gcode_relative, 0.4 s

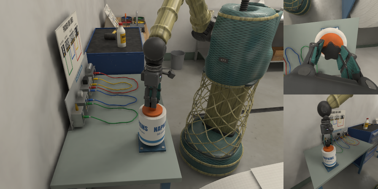R 855 -60 1062, 1 0 -100, 93 36 1, 50. Base. Camera 1439 369 1577, -64 -53 -56, -64 77 0

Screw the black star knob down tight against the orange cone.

G91 G1 X0.1 Y-0.8 Z0.1 A0.0 B0.0 C0.0 S74.7
